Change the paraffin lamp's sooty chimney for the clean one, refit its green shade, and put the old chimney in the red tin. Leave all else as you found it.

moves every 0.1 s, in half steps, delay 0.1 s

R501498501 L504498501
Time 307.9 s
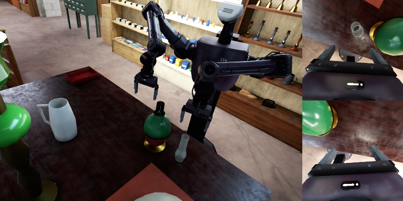C536 R507644468500600500411500546110e509546540 L567647415500600500411500546110e640564425

B499497501
R504498501 B495488505
B490475510
B486464515
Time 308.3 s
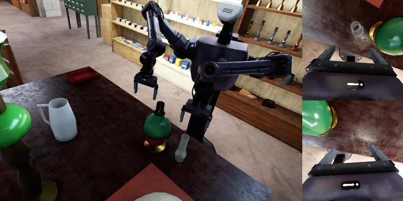C536 R506644469500600500411500545110e508546541 L567647416500600501411500545110e639564427

L493496510 B483455518
B481449521
B480447522
B481448522
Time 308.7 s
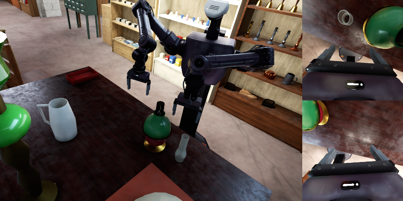C536 R495644479500600500408500539110e494546549 L558646430500600500408500540110e631564443

B482452520
B485458517
B488467513
B492478509
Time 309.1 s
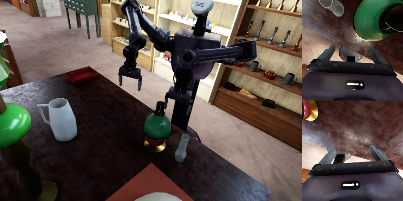C536 R483644488500600500406500534110e477546558 L549646442500600500406500534110e621564460

B496491505
hold
hold
hold
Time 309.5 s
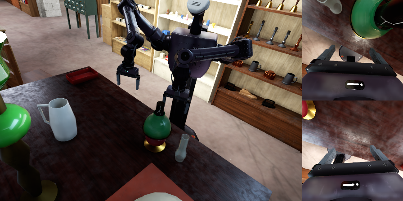C536 R481644489500600500406500533110e473545559 L548647444500600500406500533110e618564465

hold
hold
hold
hold
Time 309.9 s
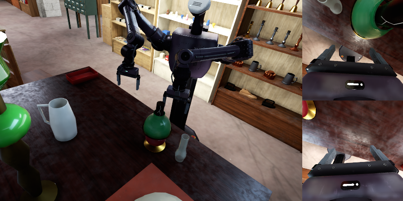C536 R481644489500600500406500533110e473546560 L547646444500600500406500533110e618564465

hold
hold
L514496498497502503500e510490502
L528494492493502504500e529480504
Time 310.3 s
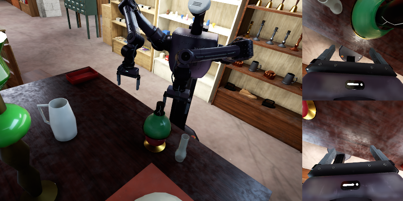C536 R481644489500600500406500533110e473546560 L548647444500600500406500533110e618564465

L551488483488504507500e561480501
L569484476485508510500e590486498
L572484476482510513500e598494501
L563486478479510515500e595498507
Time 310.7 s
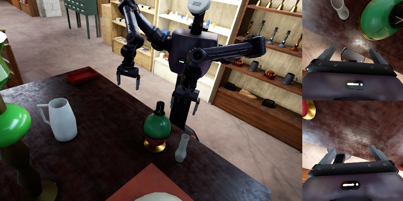C536 R481644489500600500406500533110e473546560 L559644440494599490407498538110e632560465

L548484483474512516500e590508508
L534484487472512516500e582518507
L516488491471512519500e566520510
L496488495471514519500
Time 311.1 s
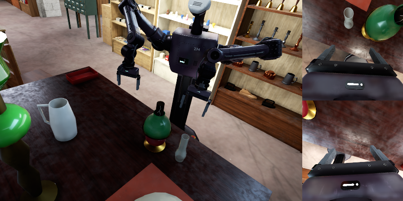C536 R481644489500600500406500533110e473546560 L568641436480594472412495546110e652561467

L480490501470514517500
L465492506469514519500
L451496507470514520500
L442496509470514520500
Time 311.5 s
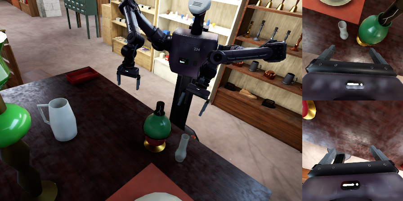C536 R481644489500600500406500533110e473546560 L563639436463581455418494557110e660564468

L435498510470514520500e474510485
L433498507470514520500e470512483
L433498504471514519500e469518482
L437498503473514518500
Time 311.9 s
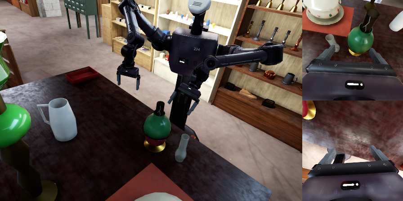C536 R481644489500600500406500533110e473546560 L548639437447563443425497566110e656567465

L448500497479510512500
L458502494486506509500
L465502490
L475502489
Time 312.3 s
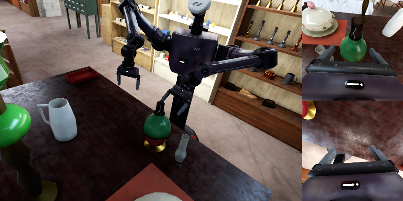C536 R481644489500600500406500533110e473546560 L537640436439551439430500571110e649571462

L488500495
L497498500
hold
hold
hold
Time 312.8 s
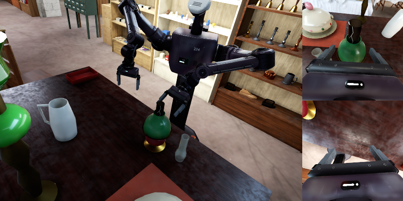C536 R481644489500600500406500533110e473546560 L534640435438550439430500571110e646572461

hold
hold
L504498502
hold
hold
L503498503
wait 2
L496498495498500501468e492498499
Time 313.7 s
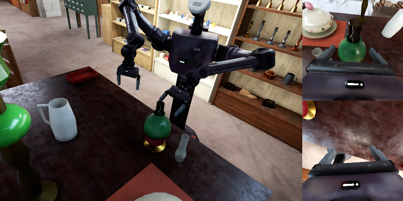C536 R481644489500600500406500533110e473546560 L534640435438550439430500571110e646572461

L488500489e486496499
L476506478
L466508469
L466508469
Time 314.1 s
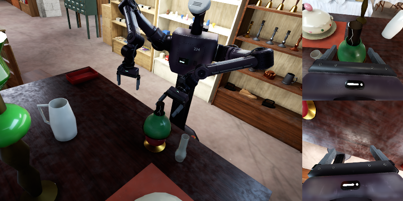C536 R481644489500600500406500533110e473546560 L531641432438550439430500571093e643572461

L472506474
L480502483
L488500489e483500499
L496500495
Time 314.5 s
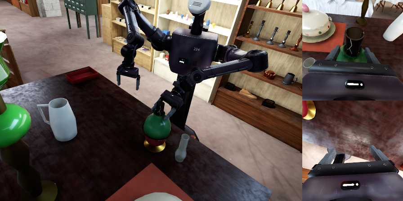C536 R481644489500600500406500533110e473546560 L524642426438550439430500571078e637575459

hold
hold
hold
L503498500500500500473
hold
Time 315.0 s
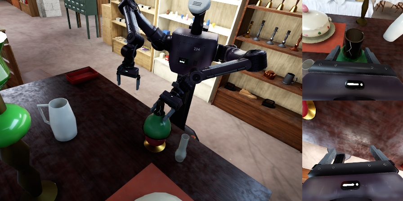C536 R481644489500600500406500533110e473545560 L523643425438550439430500571078e636574459

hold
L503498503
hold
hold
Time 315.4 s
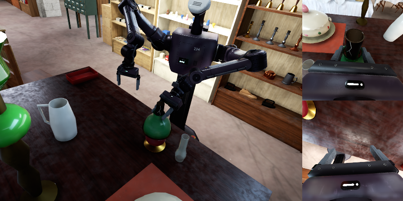C536 R481644489500600500406500533110e473545560 L523642425438550439430500571058e636574459

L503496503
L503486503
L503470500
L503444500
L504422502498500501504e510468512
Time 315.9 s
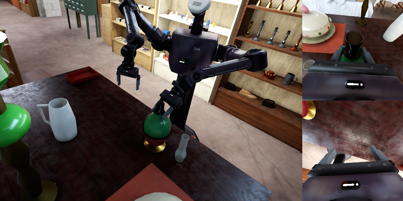C536 R481644489500600500406500533110e473545560 L523640425438550439430500571058e637573460

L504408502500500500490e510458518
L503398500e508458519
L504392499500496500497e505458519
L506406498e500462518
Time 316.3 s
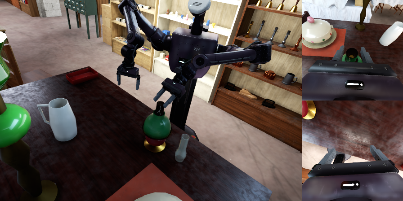C536 R481644489500600500406500533110e473546560 L523621425438550439430500572051e640565463

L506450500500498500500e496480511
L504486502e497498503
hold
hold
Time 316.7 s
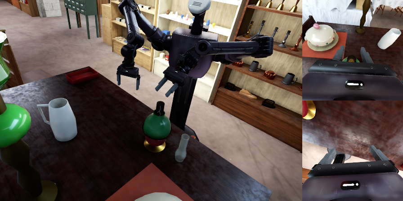C536 R481644489500600500406500533110e473546560 L524608425439550438429500570051e640560466

L503508503500500500529
L503520503
L503540503
L501560502e491524486
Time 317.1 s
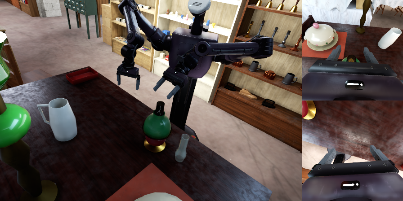C536 R481644489500600500406500533110e473546560 L524610425439550438429500570080e640561465

L503580500e489532483
L503588503e487538482
L503586503e486538483
L503574503e486534486
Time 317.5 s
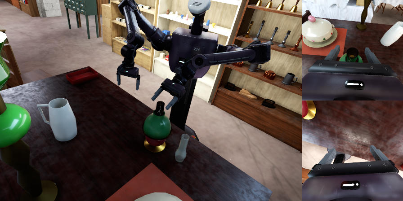C536 R481644489500600500406500533110e473546560 L524627425439550438429500570080e638567462

L503554503
L503536503
L501524502
L501516502
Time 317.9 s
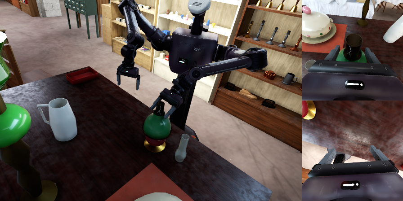C536 R481644489500600500406500533110e473546560 L523640425439550438429500570080e636573460

L504508502
L504502502
hold
hold
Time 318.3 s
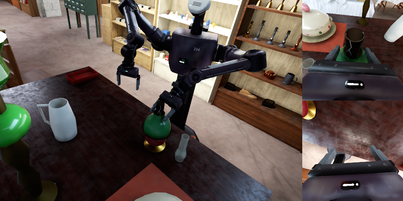C536 R481644489500600500406500533110e473546560 L523643425439550438429500570080e636574459

L501498502500500500471
hold
hold
hold
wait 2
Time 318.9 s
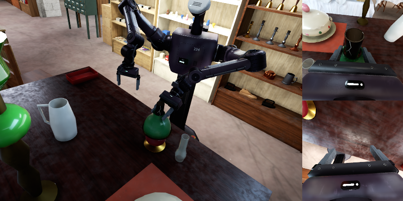C536 R481644489500600500406500533110e473546560 L523643425439550438429500570058e635574459

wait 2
L504492502
L504480502
L501456502e504478507
L503434503e506470510
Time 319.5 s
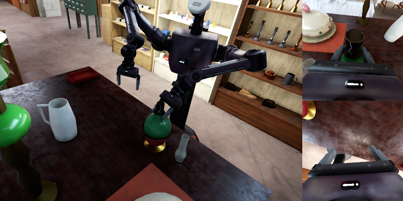C536 R481644489500600500406500533110e473546560 L523641425439550438429500570058e636574459

L503412503e510462515
L501396502e511460517
L503390500500498500500e508460519
L506390498500496500500e507460520
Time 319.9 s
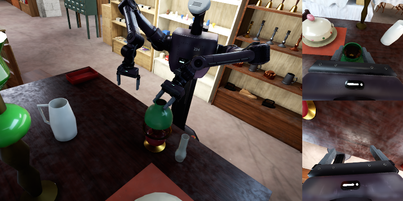C536 R481644489500600500406500533110e473546560 L523624425439550438429500570058e638565463

R507498499497498500500 L516394494498492501500e508462522
R515494493494496500500e495506497 L532398486498488501500e514464522
R530488483490494501500e485516497 L552418477498486501500e528474518
R545482470483488499500e476528499 L574442467500486503500e546488514
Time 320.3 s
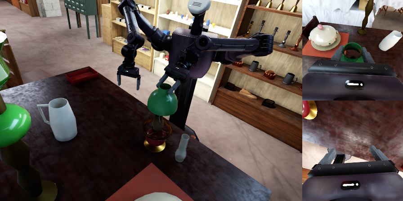C536 R482644488501600498405501531110e472546560 L527601423443550435425500566058e641557468

R555478459477484498500e477528501 L589474457500486500500e560506509
R559476453472480498500 L596496453500488500500e566518507
R560476450469478497500 L598516454500488500500e568526506
R554476452469478497500 L595530457498488501500e566534504
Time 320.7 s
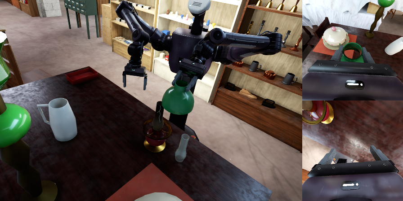C536 R493639479503598482402507520110e468551562 L544594414450550430419500558058e654557471

R548478454469480497500 L589546459500488500500e561538504
R542480454469480497500 L581556463500488500500e554540505
R537482453469478497500 L574568467500488500500e545542504
R532484455471478496500 L569574468500488500500e541542505
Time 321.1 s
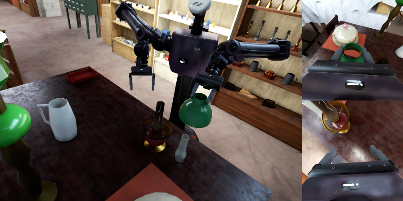C536 R503635468509592461401511502110e466553563 L564604405456550425414500551058e668564472

R529486457471480496500e490514498 L565578472500490500500e537542503
R526486460469480497500e492512499 L562580474500490500500e532542504
R525488461469478497500 L559584477500490500500e527542504
R522490461469478497500 L556586476500490500500e521540503
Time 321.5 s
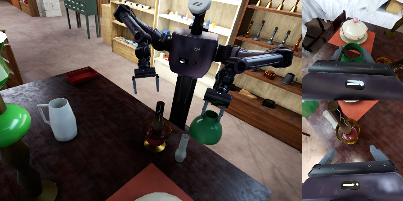C536 R510632458519580443402511483110e464556563 L578621398462550422410500543058e677574473

R519490460469480497500 L552588477500490500500e516538500
R517490465469480497500 L547590481500490500500e507532496
R517492467469478497500 L540594485500488500500e501540492
R517494467471478496500 L532596489500488500500e496552485
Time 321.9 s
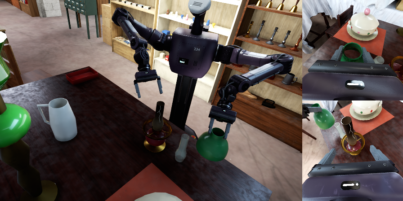C536 R515630449530565431406507465110e461562563 L589642392469550419407500536058e681582474

R515494469476484497500 L525596492500490500500e491554484
R514498473483490499500 L519592495500490500500e483544483
R513500476489494499500 L512580498500492500500e478536480
R512500477 L504556502500494500500e479524481
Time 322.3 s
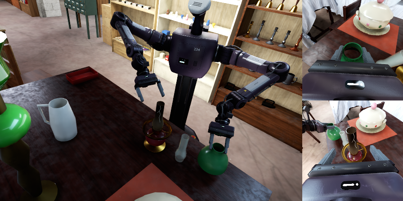C536 R518630442541552425412501453110e459567559 L595663389476550417404500528058e679593471

R510500484 L501534504e484514487
L501520504e489508491
L501512504
R501496504
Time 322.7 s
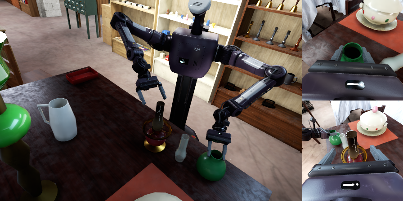C536 R520630437541550424412500452110e460566554 L596674389478550416403500525058e677596469

L500498503
hold
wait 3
R500498506 L498498501
hold
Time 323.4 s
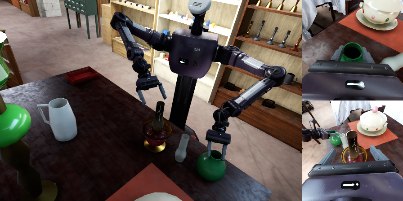C536 R520630438541550424412500452110e460566554 L596674389478550416403500525058e676597469

hold
L500498503
hold
R501498502500498500460 L500500503500500500526
hold
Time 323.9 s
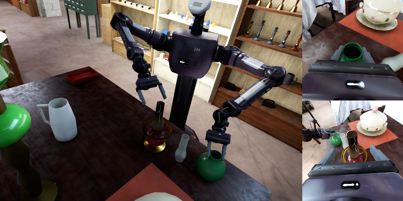C536 R520630438542550424412500452110e460567555 L596674389478550416403500525058e676597469

R500498503
hold
hold
hold
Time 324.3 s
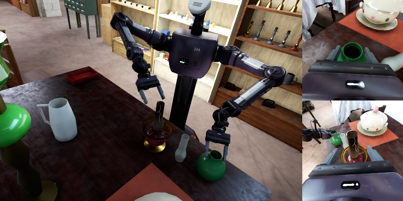C536 R520630438542550424413500451083e460567555 L596674389478550416403500525082e676597469

hold
hold
R501498502 L501496502
R503500495 L502488506
R510502484 L502474512
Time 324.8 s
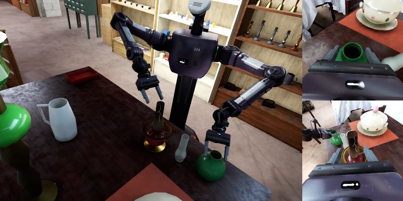C536 R520630438542550424413500451070e460566555 L596674389478550416403500525084e676597469

R518506469 L501454520503504500500
R526510457 L499436530507510496500e527474519
R528510456 L487422537512514495500e521466519
R523510462 L471418543516518494500e508466509
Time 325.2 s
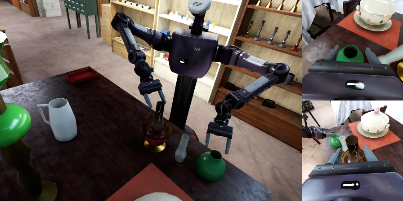C536 R524631430542550424413500451070e463565546 L595663394475554419405500530084e681594473

R515506474498500501500 L448428544518520493500e483468489
R508502485 L425444545518520490500e456462472
R502500493 L410470545516520491500e437468459
L403492543516518494500e427476457
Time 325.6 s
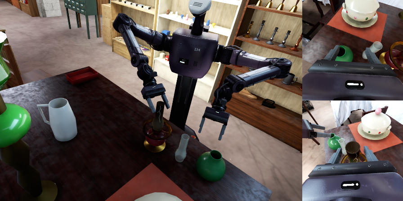C536 R528633424542550424413500451070e466565538 L583649403467565431410501544084e679586472

L411508541512512495500e424484459
L426512533506506498500e433494467
L451512523e454500479
L473508515500502500500
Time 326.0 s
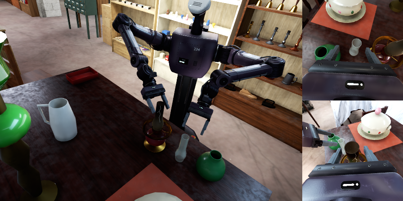C536 R527633424542550424413500451070e467565538 L564651411464570439414500551084e664582464

L488502507
hold
hold
R500498503500500500463 L497506497500500500474
